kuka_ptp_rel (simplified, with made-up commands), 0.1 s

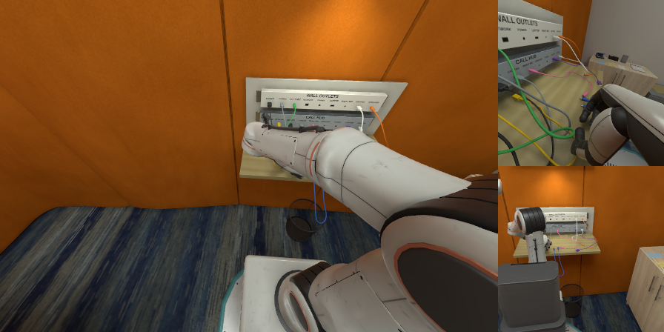R joints -26 -7 128 -73 83 124, 508 11 899, 40 -6 -91, -5 -100 4, 3, tips 25 49 155, 26 85 157, 9 62 105, -14 57 94, -30 55 84. Torso joints 353. Base. Camera 19 162 1418, 67 4 -74, 7 -100 0

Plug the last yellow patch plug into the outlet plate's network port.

PTP_REL {A1 -0.45, A2 1.03, A3 -0.03, A4 -0.58, A5 -0.63, A6 2.72}
GRIP(3.3)
